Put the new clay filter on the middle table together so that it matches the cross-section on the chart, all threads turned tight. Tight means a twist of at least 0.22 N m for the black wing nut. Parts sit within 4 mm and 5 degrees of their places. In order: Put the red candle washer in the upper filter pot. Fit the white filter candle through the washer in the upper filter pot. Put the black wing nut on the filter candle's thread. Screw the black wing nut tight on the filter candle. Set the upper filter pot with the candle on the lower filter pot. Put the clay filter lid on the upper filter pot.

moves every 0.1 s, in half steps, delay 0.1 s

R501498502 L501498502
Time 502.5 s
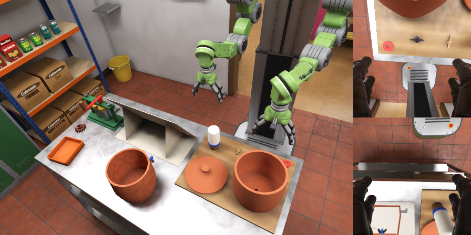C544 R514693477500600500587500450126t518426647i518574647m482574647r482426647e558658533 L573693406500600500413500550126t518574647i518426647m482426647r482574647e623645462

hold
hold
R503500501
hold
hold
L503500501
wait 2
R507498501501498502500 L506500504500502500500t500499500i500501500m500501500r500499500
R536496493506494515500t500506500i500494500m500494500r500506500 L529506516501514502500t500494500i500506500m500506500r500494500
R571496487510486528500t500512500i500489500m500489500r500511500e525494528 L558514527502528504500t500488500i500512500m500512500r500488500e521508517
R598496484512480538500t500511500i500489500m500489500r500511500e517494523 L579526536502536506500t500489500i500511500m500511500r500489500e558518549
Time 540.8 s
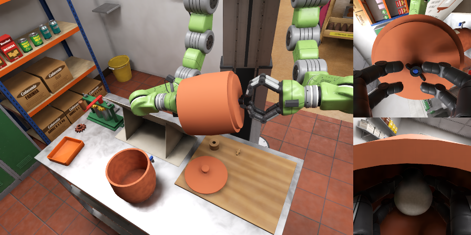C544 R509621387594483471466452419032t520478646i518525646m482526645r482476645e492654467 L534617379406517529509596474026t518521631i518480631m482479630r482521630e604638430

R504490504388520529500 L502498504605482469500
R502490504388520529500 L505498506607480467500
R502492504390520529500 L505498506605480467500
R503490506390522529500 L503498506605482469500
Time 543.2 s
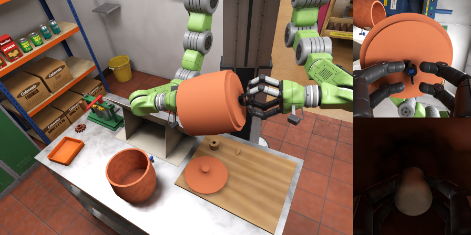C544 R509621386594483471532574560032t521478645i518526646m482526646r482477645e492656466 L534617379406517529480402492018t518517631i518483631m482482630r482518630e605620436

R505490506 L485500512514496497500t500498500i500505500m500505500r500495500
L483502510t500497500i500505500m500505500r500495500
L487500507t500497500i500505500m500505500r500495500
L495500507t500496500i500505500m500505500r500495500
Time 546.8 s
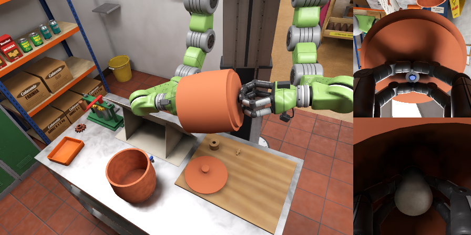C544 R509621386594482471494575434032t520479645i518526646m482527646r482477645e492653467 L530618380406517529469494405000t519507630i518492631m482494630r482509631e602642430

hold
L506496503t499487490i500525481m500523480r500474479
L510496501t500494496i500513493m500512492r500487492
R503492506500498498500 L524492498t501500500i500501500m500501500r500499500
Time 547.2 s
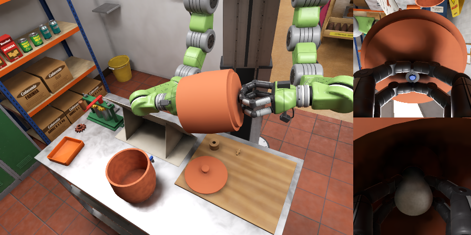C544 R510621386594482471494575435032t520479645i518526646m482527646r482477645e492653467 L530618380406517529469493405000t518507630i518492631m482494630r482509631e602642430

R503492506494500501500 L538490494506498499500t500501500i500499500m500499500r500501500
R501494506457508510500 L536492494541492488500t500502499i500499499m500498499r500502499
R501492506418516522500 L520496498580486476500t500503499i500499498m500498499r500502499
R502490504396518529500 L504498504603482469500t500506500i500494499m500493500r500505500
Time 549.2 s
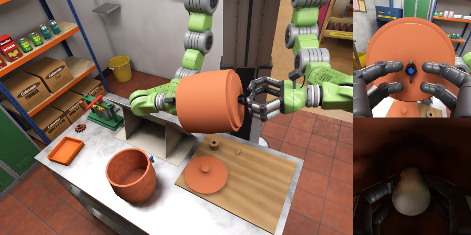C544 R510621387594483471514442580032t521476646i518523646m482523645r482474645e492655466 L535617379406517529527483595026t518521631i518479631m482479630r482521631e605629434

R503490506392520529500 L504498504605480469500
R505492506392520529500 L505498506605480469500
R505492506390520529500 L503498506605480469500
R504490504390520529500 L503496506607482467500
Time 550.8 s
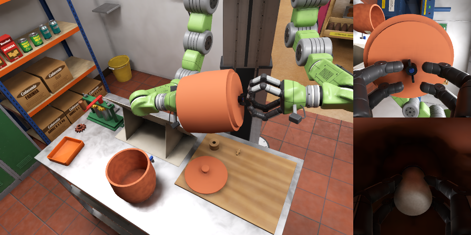C544 R509621387594482471533569565032t521478645i518526646m482526645r482477645e492656466 L535617379406517529483401503026t518521631i518479631m482479630r482521631e605621436

L485502514531494489500i500505500
L481502512i500505500m500505500r500495500
L483502510t500498500i500505500m500505500r500495500
L489500509t500498500i500505500m500505500r500495500
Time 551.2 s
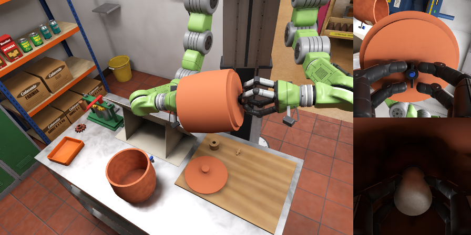C544 R510621387594482471533569565032t521478645i518526646m482526646r482477645e492656466 L531618380406518529477404485013t518514631i518485631m482485630r482514630e604620438

Lt500497500i500505500m500505500r500495500
L501498506t500496500i500505500m500505500r500495500
R505490506498500498500 Lt500496500i500505500m500505500r500495500
R505490506506498495500 L503498506492500503500t500496500i500501500m500505500r500500501
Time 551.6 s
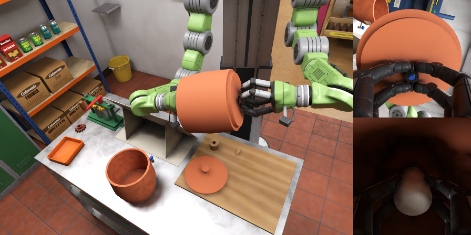C544 R509621387594482471533569565032t521478645i518526646m482526646r482477645e492656466 L530618381406518529477404485003t518510631i518491631m482491631r482509631e603620438

R504490504541492484500 L503496506457506512500t500496500m500499500r500501500
R504492504580484472500 L502496504418514524500t500500499i500502499m500501499r500498499
R504490504601480468500 L502498504397520531500t500495496i500514492m500511493r500485492
R504490504607478465500 L500498504391522531500t500489491i500525483m500521485r500475483
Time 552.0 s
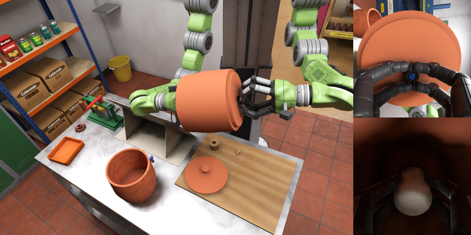C544 R509621387594482471534536587032t521478645i518526646m482526646r482477645e492656466 L530618380406518528489403523003t518507630i518488632m482493630r482512632e603622438

R504492504607478465500 L501498506391522531500t500484488i500529476m500525480r500471476
R504492504607478465500 L503496506391522533500i500528477
R505490506609478465500 L503496506391522533500
R505490506609480465500 L503496506391520533500m500525479
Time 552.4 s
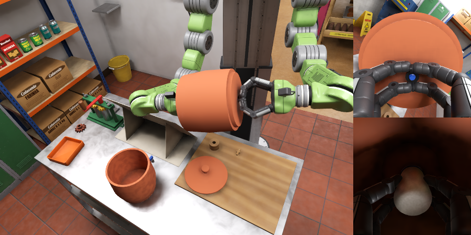C544 R509621387594483471520460589032t521478645i518525646m482525646r482476645e492656466 L530618380406518529515446583000t518506629i518491631m482494630r482509632e603627436

R504492504607480465500 L503498506391520533500t501485488
R504492504607478465500 L503498506391522531500
R504492504607478465500 L502498504391522531500
R502492504607480465500 L500496504391522531500
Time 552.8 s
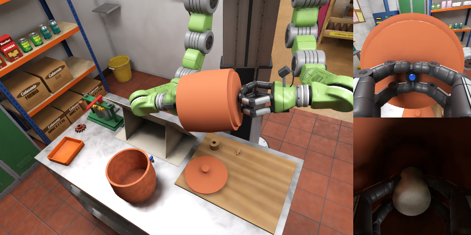C544 R510621387594482472493407536032t521476645i518524645m482524645r482475646e492655466 L530618381406518529533523592000t519506629i518491631m482494630r482509631e603632435

R502492504607480467500 L502498504391522533500
R504490504607478467500 L503496506391522533500
R504490504607478465500 L503496506391520533500
R504492504609480465500 L503496506391520531500
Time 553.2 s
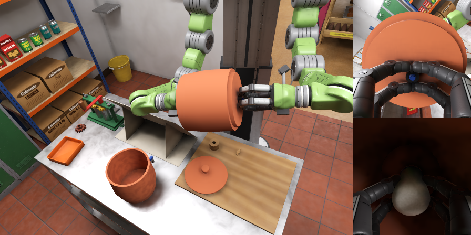C544 R509621387594482472472412461031t521476646i518523645m482523645r482474646e492654466 L529618380406518529530585543000t519506629i518491631m482494630r482509631e602635433

R504492504607480467500 L503498506393520531500
R505492506607480467500 L503498506391522531500
R505492506607480465500 L503498506391522533500
R502492504607480465500 L502498504391520533500i500527478
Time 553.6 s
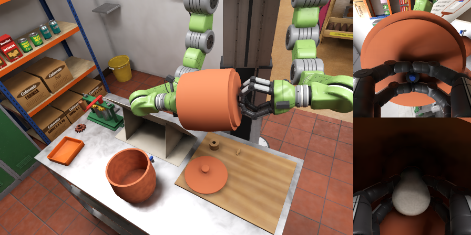C544 R510621387594482471467472410031t520476646i518523646m482523645r482474646e492654467 L529618381406518529508594468000t519506629i518492631m482494629r482509631e602638432

R502490504607478465500 L502496504391520533500
R504490504601480468500 L504496504398520528500
R505492506566486479500 L505498506434512519500
hold
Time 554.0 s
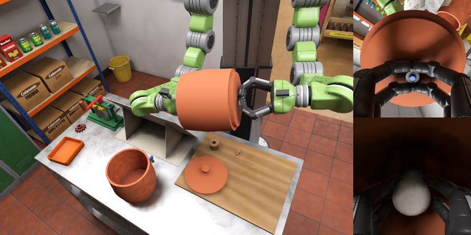C544 R510621386594482471482546413031t520477645i518524646m482524645r482475646e492653467 L529618380406518530483550415000t519506629i518492631m482494629r482509631e602641431

hold
hold
R502490504502500498500 L502498504494502501500
R502492504521496492500 L502498504477504506500
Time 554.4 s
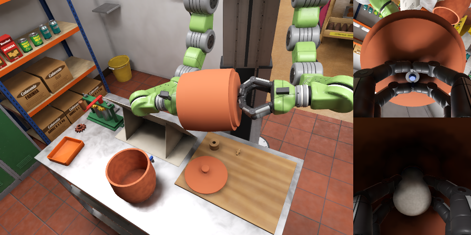C544 R510621387594482471484550415031t520477645i518525646m482525645r482476646e492653467 L529618381406517529481545413000t519507629i518492631m482494629r482509631e602641431

R502492504539492486500 L502498504461508510500
R505492506531494489500 L504496504469506507500
R505490506 L504496504
L505496506496500500500
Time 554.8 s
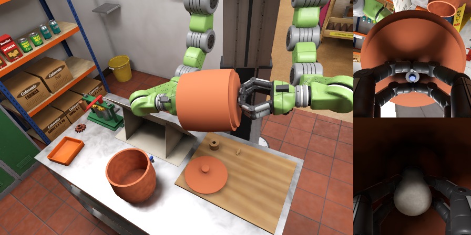C544 R509621386594482471489566426032t520478645i518525646m482526645r482476645e492653467 L529618380406518529476526407000t519507629i518492632m482494629r482509631e602641430

R503492506500498498500
hold
R502492504
hold
R504492504504500498500 L504498504496502500500
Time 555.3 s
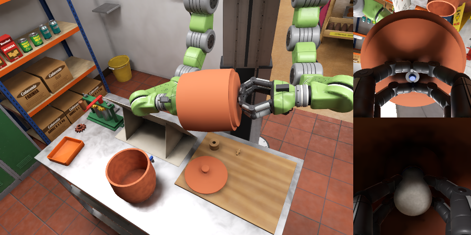C544 R509621387594482471490567426032t520478645i518525646m482526645r482476645e492653467 L529618381406518529476526406000t519507629i518492632m482494629r482509631e602642431

R505492506516496494500 L504498504482504504500
R503490506523494492500 L502496504475504507500
R503490506517496492500 L503496506481504506500
hold
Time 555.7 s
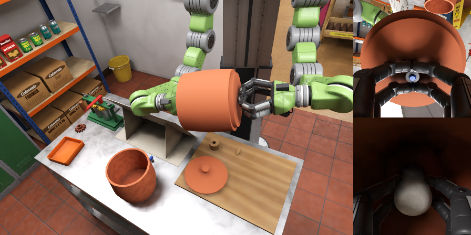C544 R510621386594482471493573432032t520478645i518526646m482526645r482477645e492653467 L529618380406518529474516405000t519506629i518491632m482494629r482510631e602642430

L504498504
hold
L504498504494500501500t498486489i501528477m501524480r501470476
R502492504510498495500 L504496504488502503500
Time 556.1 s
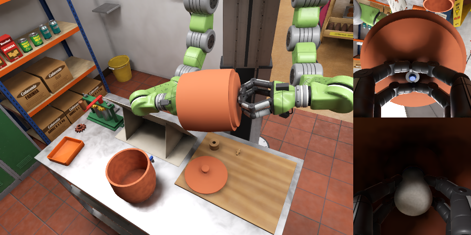C544 R510621387594482471494575434032t520478645i518526646m482526645r482477645e492653467 L529618381406518530473514405000t519506629i518491632m482495629r482511631e602642430

R502492504514496495500 L504496504486502503500
L505496506488502503500t501486488i501529476m501523480r501470476
R503492506506498495500 L505496506
hold
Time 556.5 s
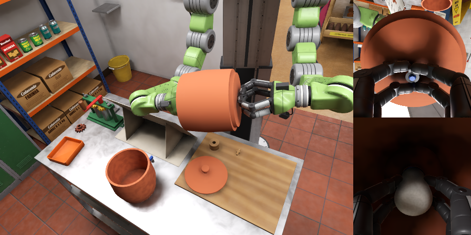C544 R509621386594482471495578437032t520478645i518526646m482527645r482477645e492653467 L529618381406518529472509404000t517505629i518489632m482496629r482511632e602642430

hold
Lt500491493i501522486m501516488r501478486
L510496501t500498499i500506498m500504498r500493498
L530492495t500501500i500500501m500499500r500499500
R498494504506498499500 L553488489t500502500i500500499r500500499
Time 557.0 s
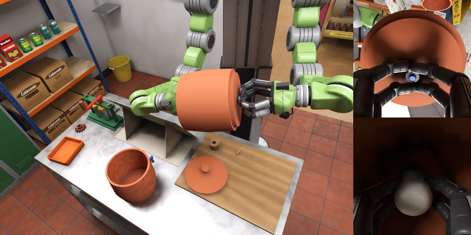C544 R509621387594482471495578437032t520478645i518526646m482527645r482477645e492653467 L530618380406518529472509405000t518505629i518489633m482496630r482512632e602642430

R470504499507502513500 L572488477496494500500t500503500i500501498m500497500r500500498
R439514492509506529500 L577492468498488500500t500505500i500498498m500494500r500502499
R412520487510510541500 L567496469498486500500t500510501i500493499m500488501r500508499
R400520486511512545500 L550496475498488500500t500515503i500489499m500484501r500512499
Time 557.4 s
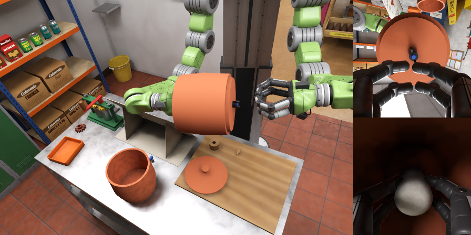C544 R504624385595493469486580442032t520479645i518526646m482527645r482477645e488650465 L542616375405518525476507403004t518508629i518488632m482493629r482513632e607641428

R396520488513512547500 L527498489i500491499r500508499
R401522492513512549500 L512498499t500506501i500495499
R411518495511508545500 Lt500502499
R421516496510506539500
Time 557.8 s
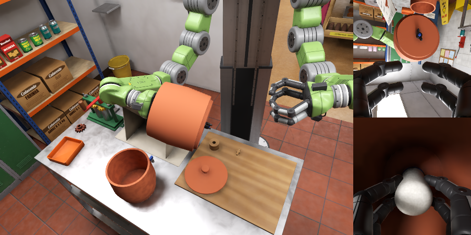C544 R482631382588528462456575452032t520479645i518526646m482527645r482477645e477640460 L548616371404518520481507402029t518522632i518478631m482478630r482523631e610640428

R425514495512506539500
R419514498514506543500
R414514503515504547500
R408516505517502547500
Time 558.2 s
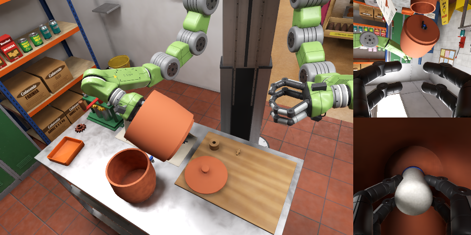C544 R465638380575556463433563461032t520479645i518526646m482527645r482477645e471626456 L548616371404518520481507402030t518523631i518477631m482477630r482523631e610640428

R406518505519502548500e475444472
R408518505519500550500e479450468
R412520505521500550500e484468465 Le500496496
R418522504521500550500e490472465
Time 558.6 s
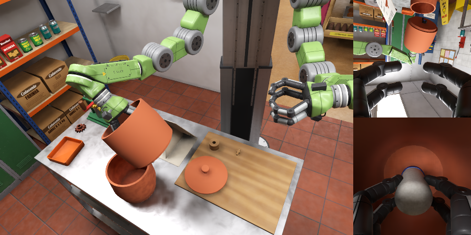C544 R445645381552581473415543469032t520479645i518526646m482527645r482477645e466614451 L548616371404518520481507402030t518523631i518477631m482477630r482523631e610640428

R426528503523500550500e497488466 Le500494496
R434534505523498550500
R446540505523498548500
R466542503520498542500e521522474
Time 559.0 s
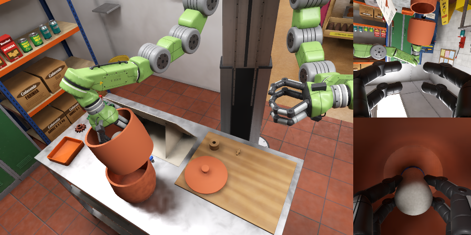C544 R428655381522597489405519473032t520479645i518526646m482526646r482477645e465612445 L548616371404518520481507402030t518523631i518477631m482477630r482523631e610640428

R484534502515498533500
R496514504508498519500
hold
hold
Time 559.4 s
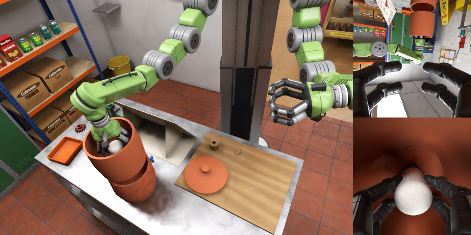C544 R422665381502600501404502474032t521479645i518526646m482526646r482477645e468617441 L548616371404518520481507402030t518523631i518477631m482477630r482523631e610640428

hold
hold
hold
hold
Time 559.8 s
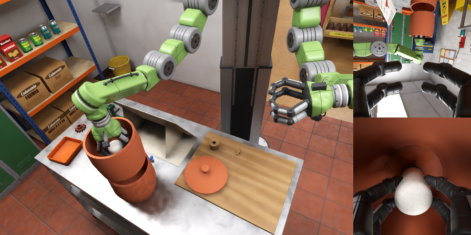C544 R422664381501600500404501473032t521479645i518526646m482526646r482477645e468618442 L548616371404518520481507402030t518523631i518477631m482477630r482523631e610640428

L506498503
hold
hold
R511508507498500502500
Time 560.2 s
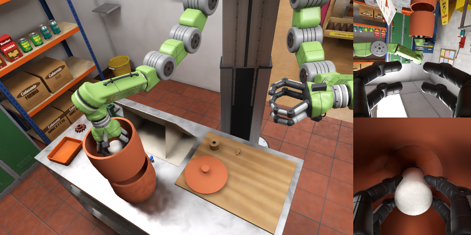C544 R421664381501600500404501473032t521479645i518526646m482526646r482477645e468618441 L548616371404518520481507402030t518523631i518477631m482477630r482523631e610640428

R515532509496500504500
R515542511496500502500 L506498503
R511526505496500502500
R506512503
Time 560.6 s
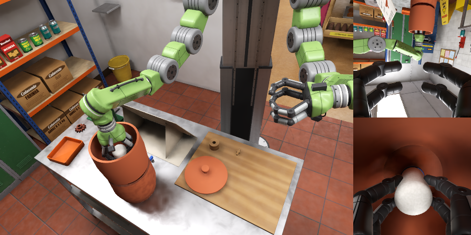C544 R423673382499600499404499473032t521479645i518526646m482526646r482477645e470624443 L548616371404518520481507402030t518523631i518477631m482477630r482523631e610640428

R507506505
R505496506
hold
hold
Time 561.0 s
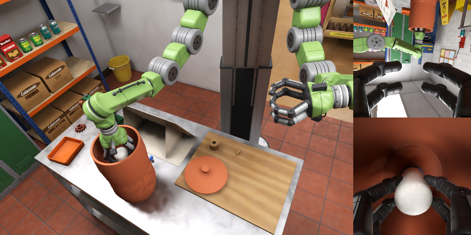C544 R423676382499600498404499473032t521479645i518526646m482526646r482477645e471626444 L548616371404518520481507402030t518523631i518477631m482477630r482523631e610640428

hold
R504496504t498522490i500465484m500465485r500532485
R504494504t499508498i500487497m500487497r500512497
Rt500499500i500501500m500501500r500500501
R504486504t500499500i500501500m500501500r500499500
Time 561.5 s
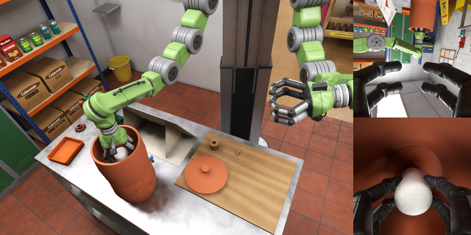C544 R423676382499600498404498473033t521478646i518527646m482527646r482476646e471626444 L548616371404518520481507402030t518523631i518477631m482477630r482523631e610639428

R506458503t500499499i500501499m500501499r500499499
R506428503t500499499i500501499m500501499r500499499
R506406503t499494500i500504500m500504500r500495500
R505398506t499489501i500508500m500509500r500490500e490444485
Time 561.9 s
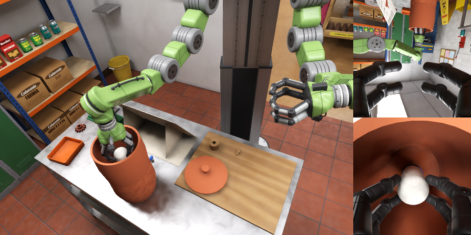C544 R423669382498600498404498473038t521476645i518529646m482530646r482474646e471623444 L548616371404518520481507402030t518523631i518477631m482477630r482523631e610639428

R504406504t499491501i500506500m500506500
R502426504t499495501i500503500m500503501r500495501
R502458504
R502484504t499499500
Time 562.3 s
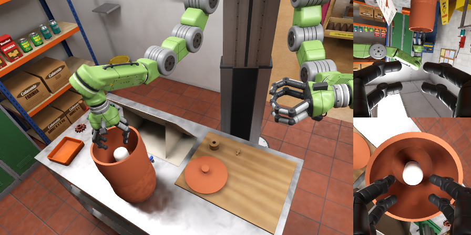C544 R423650382498600497404498473055t519465646i518536646m482536646r482465646e469612442 L549616371404518520481507402030t518523631i518477631m482477630r482523631e610639428

hold
hold
hold
R504496504
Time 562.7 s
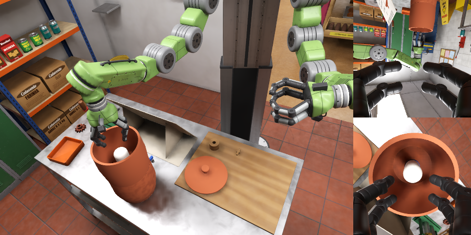C544 R423648382499600498404498473056t518464646i518536646m482536647r482464647e469611442 L549616371404518520481507402030t518523631i518477631m482477630r482523631e610639428

R506496503
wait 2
R504498502
hold
Rr500499500
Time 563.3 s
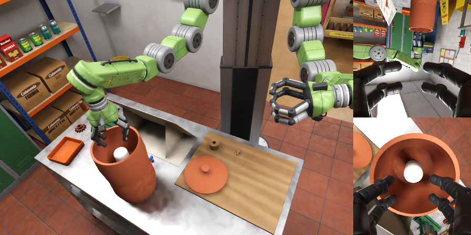C544 R424648382499600498404498473056t518464646i518536646m482536647r482464647e469611442 L549616371404518520481507402030t518523630i518477631m482477630r482523631e610639428

Rt500495502i500505502m500504501r500495501
Rt500484503i500516503m500516502r500483502
Rt500473502i500528501m500529501r500471501
Rt500469498i500531498m500531498r500469498
Rt500481497i500522497m500522497r500478497
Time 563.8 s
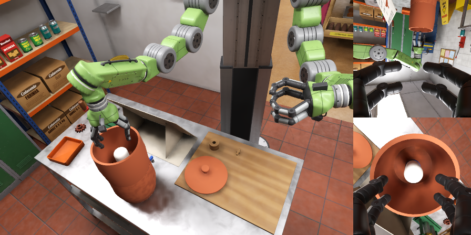C544 R424648382499600498404498473089t518447650i518552649m482552649r482448649e469611442 L549616371404518520481507402030t518523631i518477631m482477630r482523631e610639428

Rt500488497
Rt500495499
Rt500498500r500499500
hold
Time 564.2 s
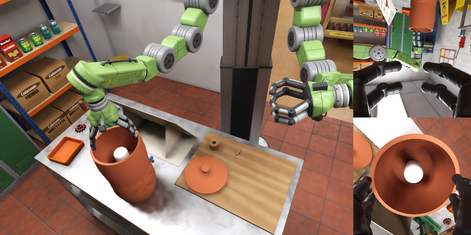C544 R424648382499600498404498473126t518425646i518573647m482574647r482426646e469611442 L549616371404518520481507402030t518523631i518477631m482477630r482523631e610639428

R506498503t500504500i500498500m500497500r500503500
R534500503500500504500t500510500i500492500m500492500r500509500e525502506 Le500500496
R569502503501500506500t500512500i500488500m500488500r500512500
R597504502501500510500t500510500i500489500m500488500r500511500
